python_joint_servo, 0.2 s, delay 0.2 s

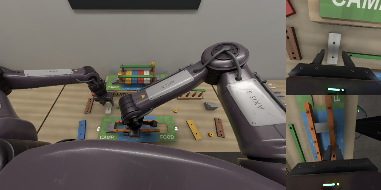R joints 97 -7 -111 114 -68 -3 110, 254 66 90, 0 -1 -100, -99 -14 0, 13. L joints 94 61 -122 106 -62 -6 -39, 421 308 40, 0 0 -100, 13 -99 0, 58. Torso joints 758. Base. Head 8 56. Camera 126 13 656, 55 7 -83, 13 -99 0
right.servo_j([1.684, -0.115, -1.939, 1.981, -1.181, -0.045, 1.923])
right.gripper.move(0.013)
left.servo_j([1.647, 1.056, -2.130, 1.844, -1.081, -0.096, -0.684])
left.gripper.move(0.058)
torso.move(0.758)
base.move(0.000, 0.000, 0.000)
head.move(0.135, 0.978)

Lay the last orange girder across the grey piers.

right.servo_j([1.677, -0.117, -1.948, 1.976, -1.176, -0.052, 1.919])
right.gripper.move(0.000)
